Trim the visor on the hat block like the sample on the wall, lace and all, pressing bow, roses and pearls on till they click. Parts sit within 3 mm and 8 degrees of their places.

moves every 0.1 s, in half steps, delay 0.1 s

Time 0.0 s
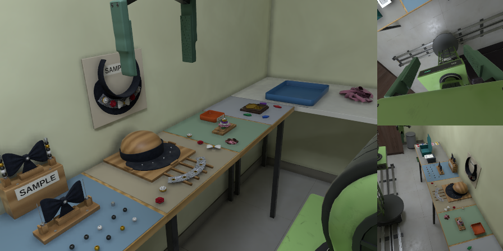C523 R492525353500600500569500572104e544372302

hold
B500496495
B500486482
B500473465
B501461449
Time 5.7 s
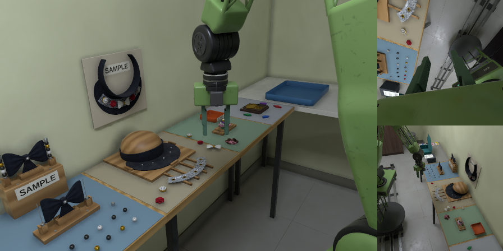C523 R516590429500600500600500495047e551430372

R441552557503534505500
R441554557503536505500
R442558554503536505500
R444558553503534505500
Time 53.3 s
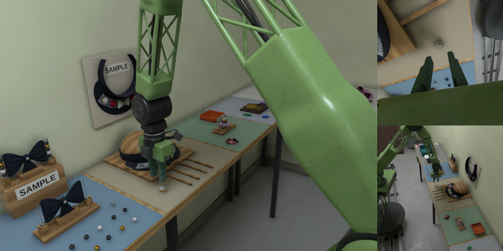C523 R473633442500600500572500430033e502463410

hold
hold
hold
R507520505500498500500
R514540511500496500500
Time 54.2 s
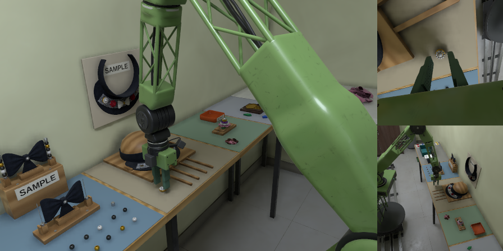C523 R476642444500600500573500432033e499469417

R500514500
hold
hold
R500498500500500500466
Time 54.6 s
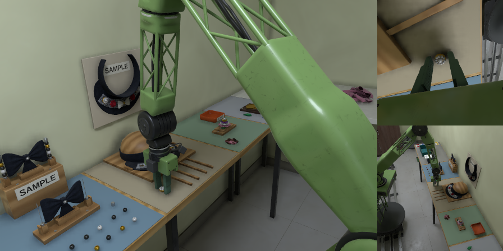C523 R476646444500600500573500432033e498472420

hold
hold
hold
hold
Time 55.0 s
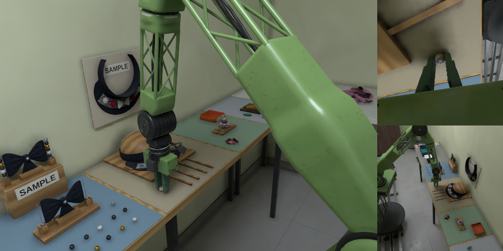C523 R476646445500600500573500432022e498472419

hold
hold
hold
R500470500
R497442504500502500500
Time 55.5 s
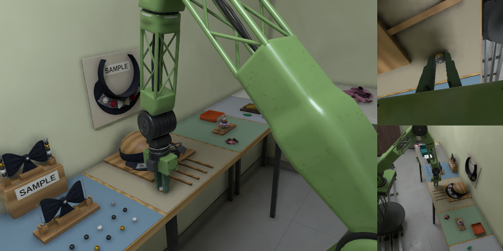C523 R476646444500600500573500432021e498472419

R486434521500510500500
R471450544499520498500
R458468564500528500500
R452478574500534500500
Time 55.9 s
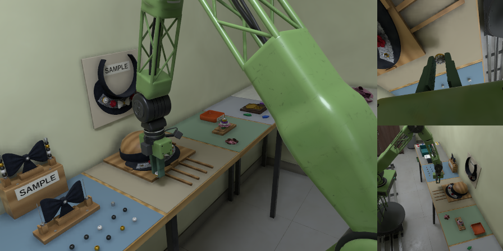C523 R472633451500600500566500425021e503465414

R448486578500536500500
R448488578500536500500
R449486577501534502500
R452490574501532502500
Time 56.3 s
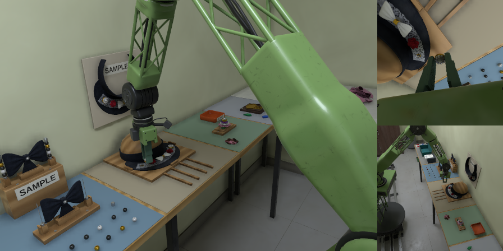C523 R461630467501600499544499410021e501469419

R465500551501524502500
R480512531500514500500
R489512514502506499500
R496506506
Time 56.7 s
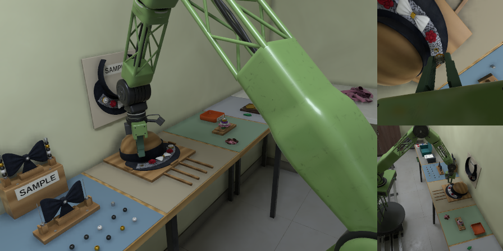C523 R454630477500600499530499405021e499474424

R498504501501502502500
hold
R500502500500500500500
hold
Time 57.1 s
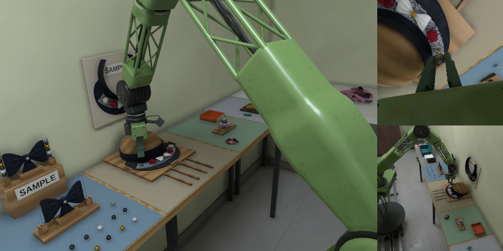C523 R454631478499600500529500404021e498475424

R500500500
hold
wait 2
R498520505
R498538510
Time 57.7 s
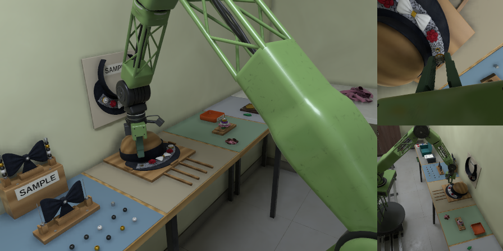C523 R454631478500600500529500404021e498475424

R498544510
R500532504
R501524502
R501518502
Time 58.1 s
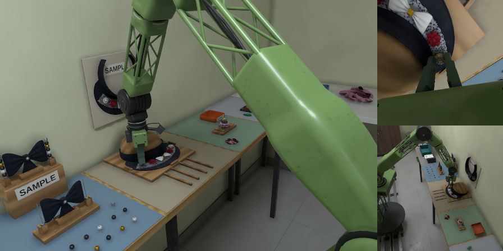C523 R454639479500600500529500404021e496480428

R500512500
R500514500
R500520500
R500524500
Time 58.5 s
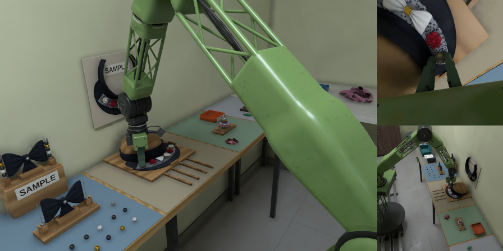C523 R454642479500600500529500404021e495482430

R500530500
R500534500
hold
R500532500
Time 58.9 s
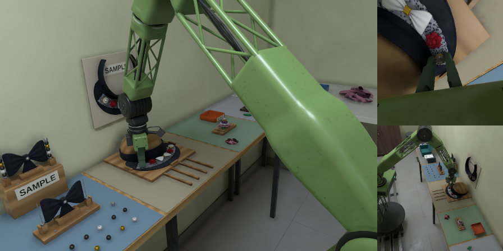C523 R454642479500600500529500404022e494483430

hold
hold
R500516500
R500506500
R500500500
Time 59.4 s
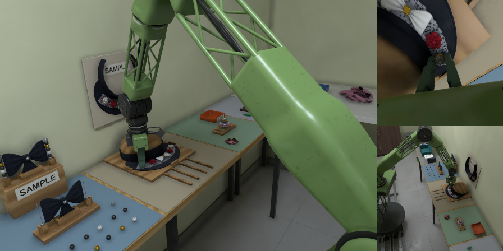C523 R454642479500600500529500404021e494483430

R500496500
R500494500
hold
hold
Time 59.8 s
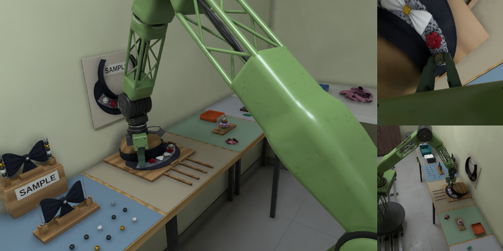C523 R454642479500600500529500404021e495482430

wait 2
R500502500
R500506500500500500510
R500504500500500500505
hold
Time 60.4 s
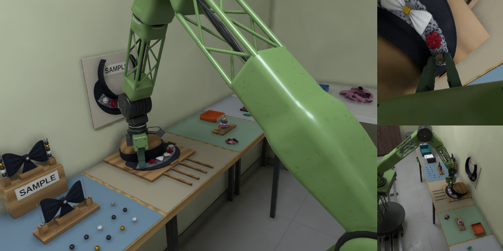C523 R454642479500600500529500404025e494483430

hold
hold
hold
R502476495
R505448488500500500540
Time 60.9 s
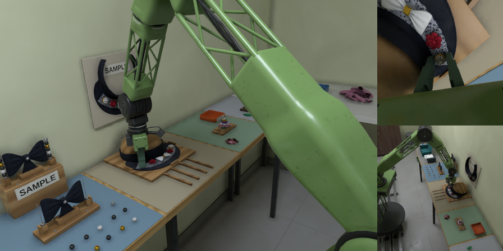C523 R454642479500600500529500404026e494483430

R527430478500500500540
R551432472500500500540
R572436470500500500540
R582438472500500500528
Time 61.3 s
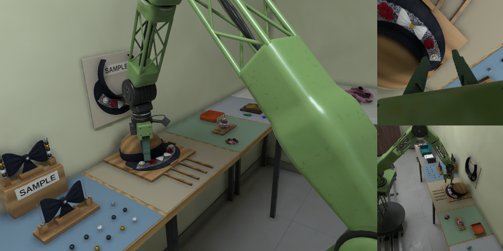C523 R461628474499600500529500404059e501472423

R585442473
R585444473
R571452477
R552464483
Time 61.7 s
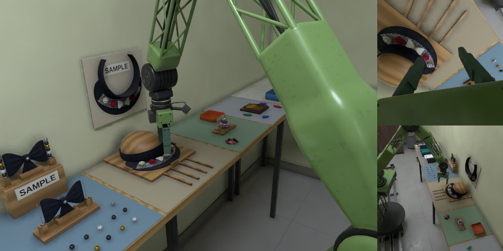C523 R479616468499600500529501404080e516459415

R529482490
hold
hold
hold
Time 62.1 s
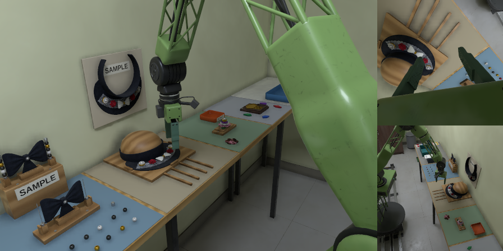C523 R484612467499600500529500404080e522454411

hold
hold
hold
hold
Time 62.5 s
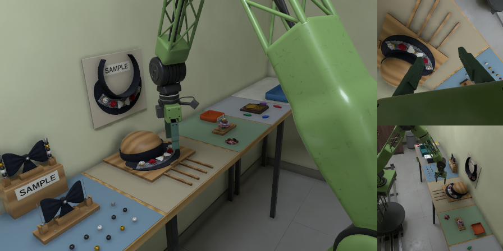C523 R484612467500600500529500404080e522454412

hold
hold
hold
hold
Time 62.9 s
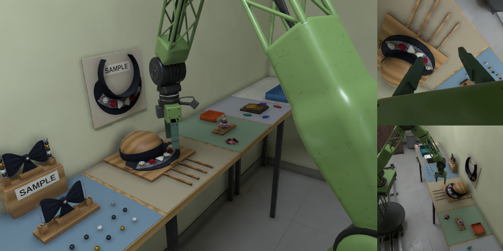C523 R484612467500600500529500404080e522454412

done
